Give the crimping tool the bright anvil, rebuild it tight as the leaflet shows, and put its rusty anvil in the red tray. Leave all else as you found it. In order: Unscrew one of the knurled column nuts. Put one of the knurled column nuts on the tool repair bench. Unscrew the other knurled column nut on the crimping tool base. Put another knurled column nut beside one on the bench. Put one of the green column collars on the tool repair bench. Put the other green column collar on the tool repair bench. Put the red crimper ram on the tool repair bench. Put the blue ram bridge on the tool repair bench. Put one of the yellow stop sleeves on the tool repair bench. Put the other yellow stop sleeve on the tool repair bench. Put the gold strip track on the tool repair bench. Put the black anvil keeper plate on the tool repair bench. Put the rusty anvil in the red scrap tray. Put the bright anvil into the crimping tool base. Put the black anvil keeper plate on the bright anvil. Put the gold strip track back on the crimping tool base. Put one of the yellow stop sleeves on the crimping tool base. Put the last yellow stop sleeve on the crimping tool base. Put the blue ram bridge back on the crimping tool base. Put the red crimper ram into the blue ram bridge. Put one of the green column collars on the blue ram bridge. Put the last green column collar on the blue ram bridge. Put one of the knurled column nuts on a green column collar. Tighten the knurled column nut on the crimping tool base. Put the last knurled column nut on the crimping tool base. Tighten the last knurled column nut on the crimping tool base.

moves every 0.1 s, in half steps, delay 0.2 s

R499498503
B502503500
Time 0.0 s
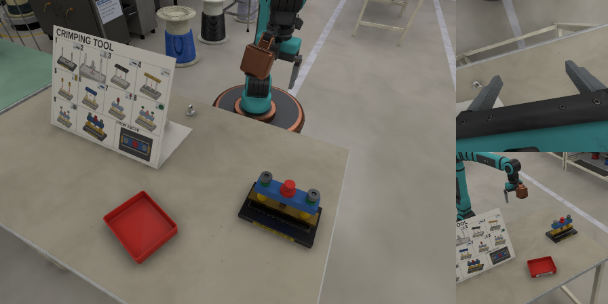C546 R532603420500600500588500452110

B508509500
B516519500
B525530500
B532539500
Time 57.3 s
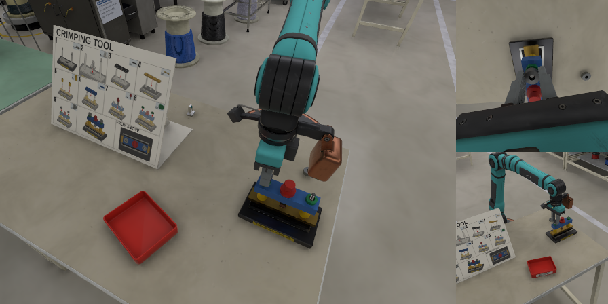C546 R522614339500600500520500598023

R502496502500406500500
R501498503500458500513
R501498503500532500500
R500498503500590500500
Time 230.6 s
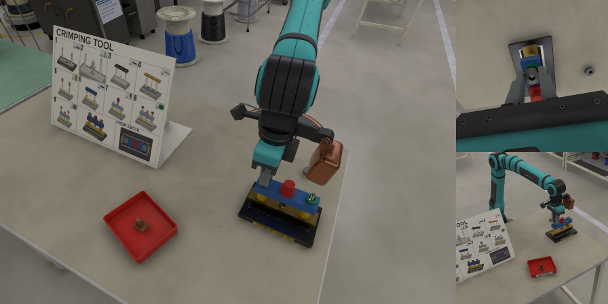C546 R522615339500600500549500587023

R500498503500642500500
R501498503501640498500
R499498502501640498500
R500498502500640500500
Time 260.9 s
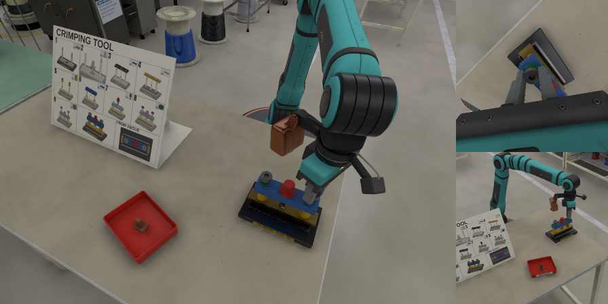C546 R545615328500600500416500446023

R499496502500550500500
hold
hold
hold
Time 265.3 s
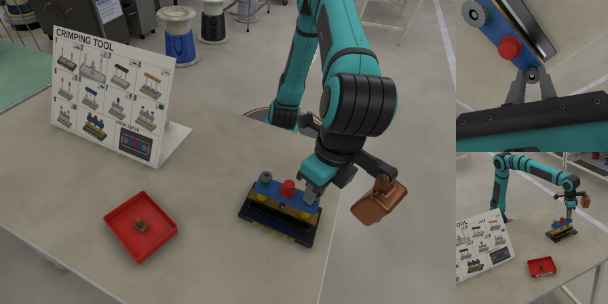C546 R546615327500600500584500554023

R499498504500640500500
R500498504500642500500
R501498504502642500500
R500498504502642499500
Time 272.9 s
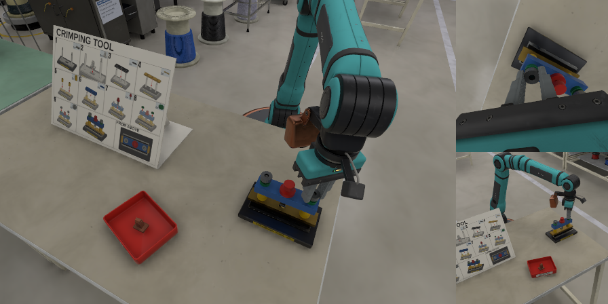C546 R545615328500600500402500483023

hold
hold
R500498502500454500513
R500498502500408500500
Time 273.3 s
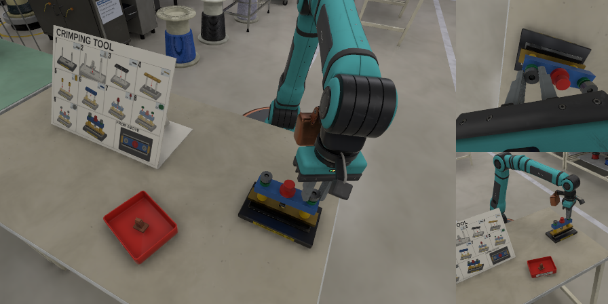C546 R545615328500600500400500495023

R500498502500368500500
R499496504501360498500
R500496504498358499500
R500496503498358499500
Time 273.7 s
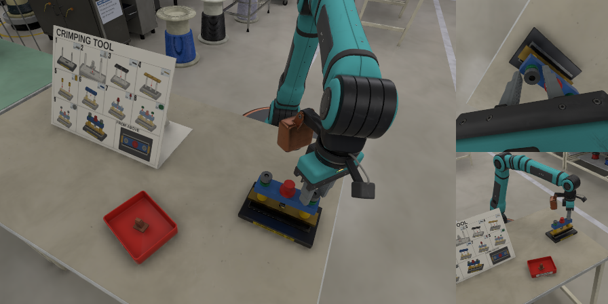C546 R546615327500600500416500446036

R500498503497358500500
R499496503500358500500
R499498502498358501500
R500496502498358500500
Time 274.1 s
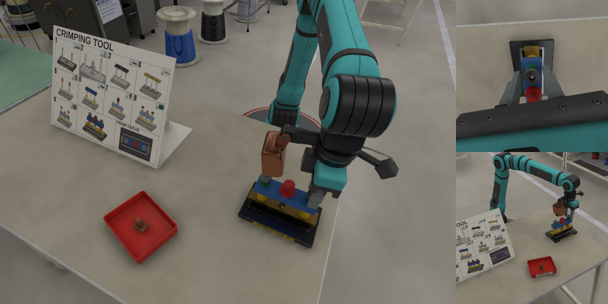C546 R546615327501600500484500401036

R500498502498360500500
R499496504500360500500
R498498503500360500500
R499496504500358500500
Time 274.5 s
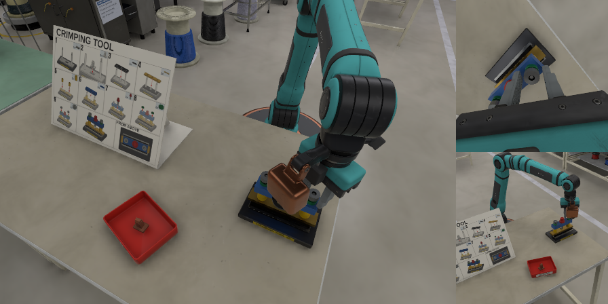C546 R546615327500600500562500422036

R499498503497358499500
R499496503497358499500
R500498502498358498500
R500496502500360500500
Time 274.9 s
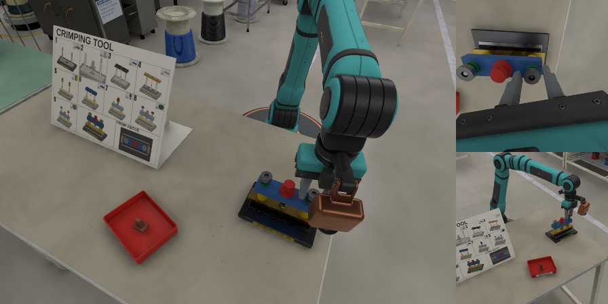C546 R546615328500600500600500494036

R499498502500360500500
R498496504500360500500
R498498503500358500500
R500496503500358500500
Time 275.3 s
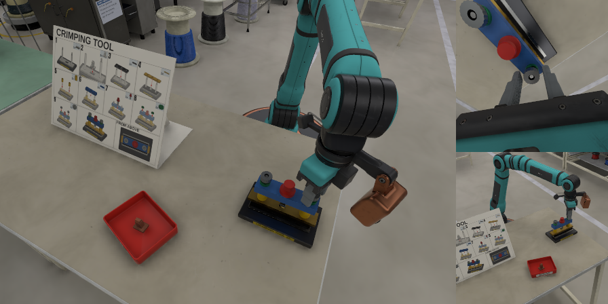C546 R546615327500600500571500570036

R499498503500358500500
R501496502500358500500
R498498502500358500500
R500496502500366500500
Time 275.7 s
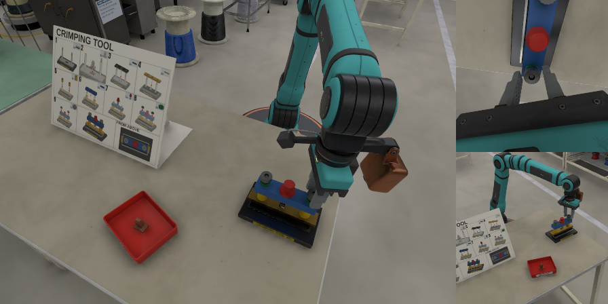C546 R546615328500600500495500600036

R499498502500406500500
hold
R500498503500486500500
hold
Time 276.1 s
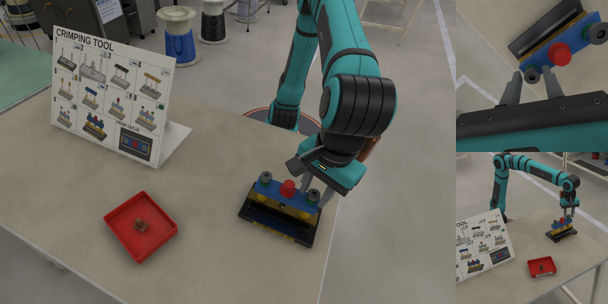C546 R546615327500600500432500573036

R499496504
hold
hold
hold
hold
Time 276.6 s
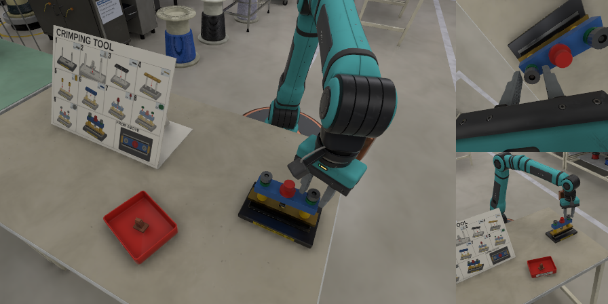C546 R546615328500600500430500571036

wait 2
R497496503500546500464
R497498503500592500500
R499498501500630500500
R500498504500640500500
R499498504500642500500
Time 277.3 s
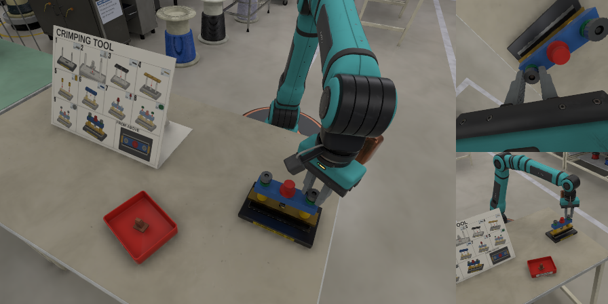C546 R545615327500600500446500584024

R499498504500642500500
R498498504500642500500
R499498502500642500500
R499498503500640500500
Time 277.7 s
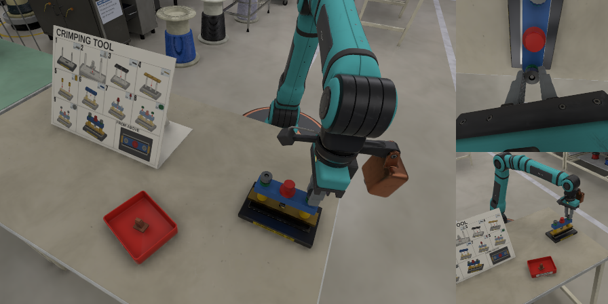C546 R545615327500600500526500597023

R500498503500640500500
R499498504500640500500
R498498504500642500500
R499498504500642500500
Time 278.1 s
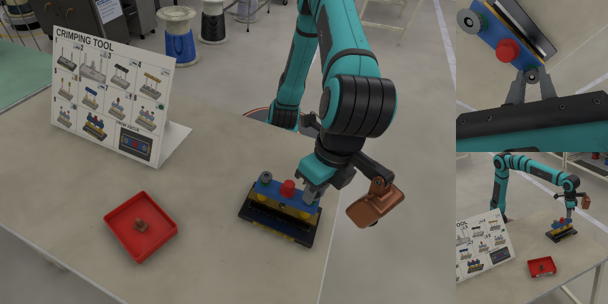C546 R545615328500600500589500546023

R498498504500640500500
R498498502500640500500
R499498503500640500500
R499498503500642500500
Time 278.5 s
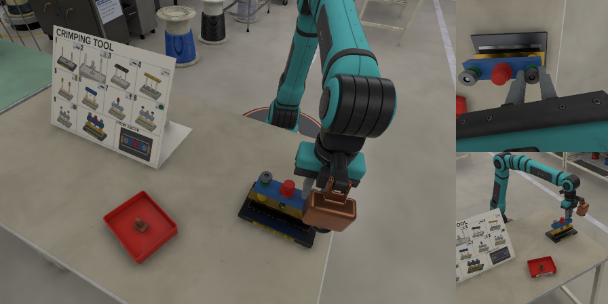C546 R545615328500600500594500465023

R499498504500638500500
R498498503500618500500
R499498504500594500500
R497498504500578500500
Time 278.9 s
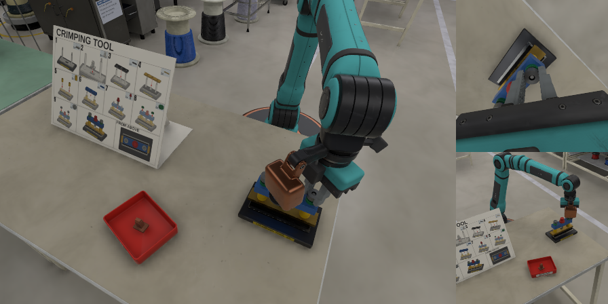C546 R546615328500600500537500407023

R498498504500572500500
R498498504500570500500
R499498504500570500500
R499498502500570500500
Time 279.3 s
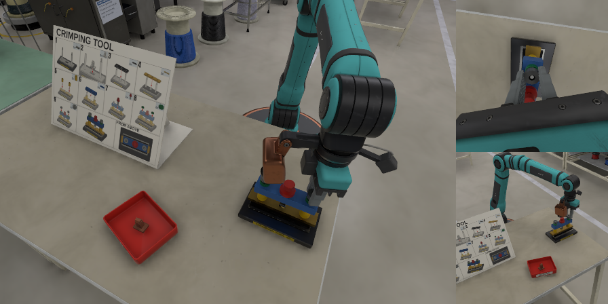C546 R546615327500600500485500401023

R499498503500570500500
R497498504500556500500
R498498504500542500500
R500498503500492500500
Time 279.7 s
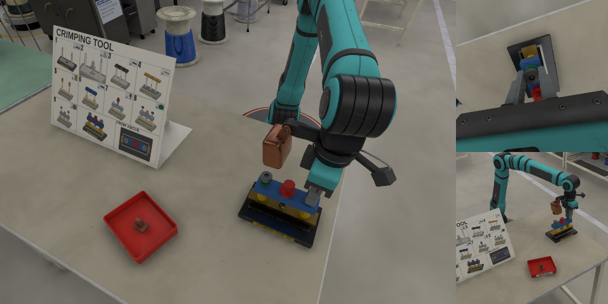C546 R546615327500600500447500415023

hold
hold
hold
hold
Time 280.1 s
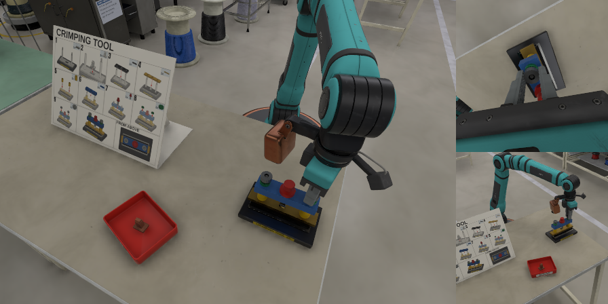C546 R545615328500600500442500418024

R499498503500500500513
hold
hold
hold
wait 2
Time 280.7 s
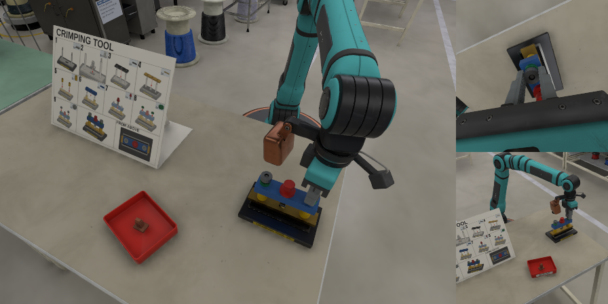C546 R545615328500600500444500417024

R499496503
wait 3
R499478503
R499456503
R499424503
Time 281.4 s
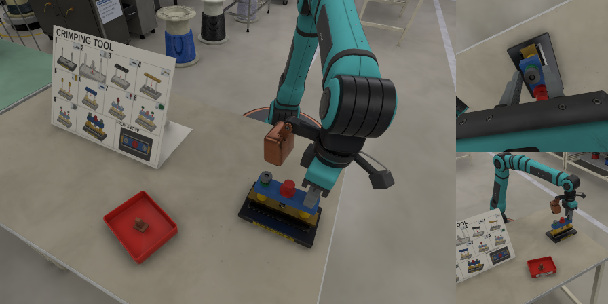C546 R545615328500600500444500417036

R499404503
R499392503
R499394503
R499412503
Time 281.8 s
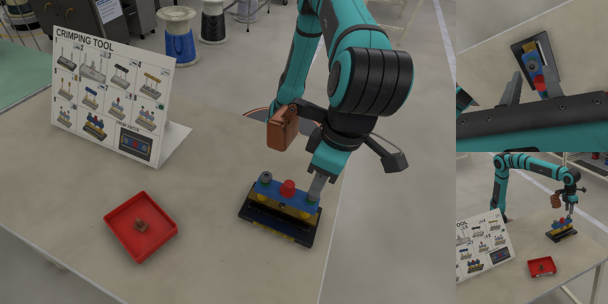C546 R546603328500600500444500417036

R499434503
R499462503
hold
hold
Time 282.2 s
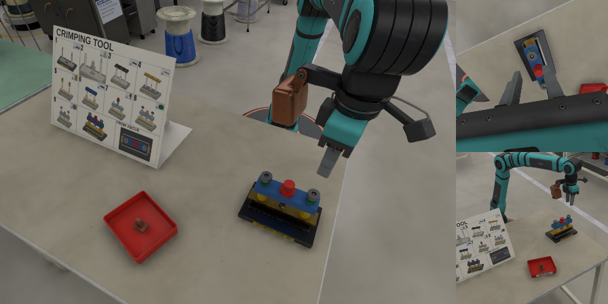C546 R546589328500600500444500417036

R498496504
hold
hold
hold
hold
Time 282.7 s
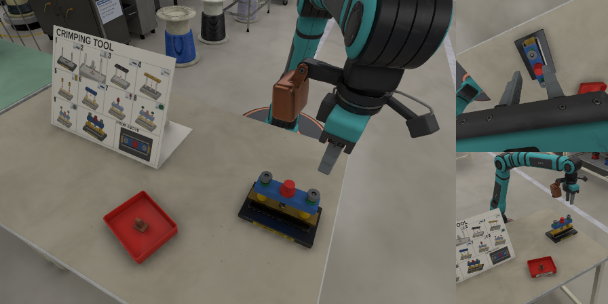C546 R545588328500600500444500417036

hold
hold
hold
hold
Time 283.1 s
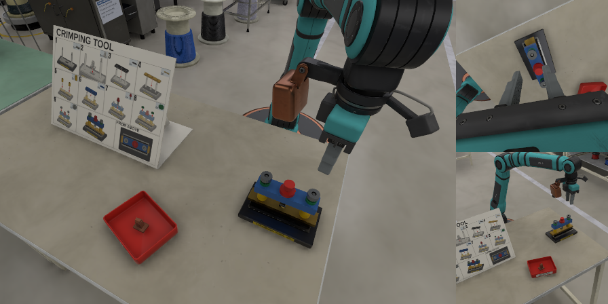C546 R545588328500600500444500417036

hold
hold
hold
hold
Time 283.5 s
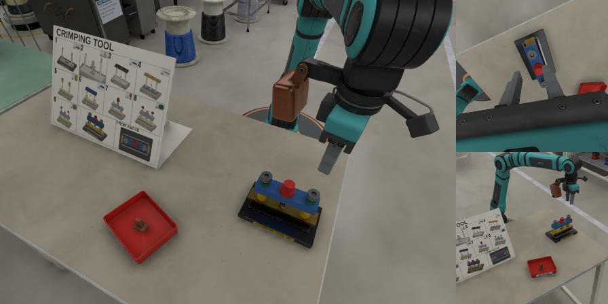C546 R545588328500600500444500417036

done
